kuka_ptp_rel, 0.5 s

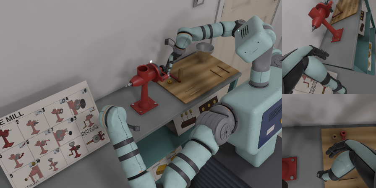R joints 103 46 -78 93 -111 86 -87, 538 -3 949, -27 62 -74, 63 -47 -62, 46, tips 12 10 104, 20 69 105, 6 69 105. L joints -11 67 54 119 140 -113 13, 336 446 983, 0 0 -100, -77 64 0, 81, tips 13 10 103, 18 -89 104, 3 -89 105. Torso joints 179. Base. Camera -236 818 1779, 58 -47 -67, -63 -77 0

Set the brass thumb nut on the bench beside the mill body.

R: PTP_REL {A1 3.25, A2 -0.61, A3 -7.45, A4 3.81, A5 -10.62, A6 -2.58, A7 -5.63}
R: GRIP(46.3)
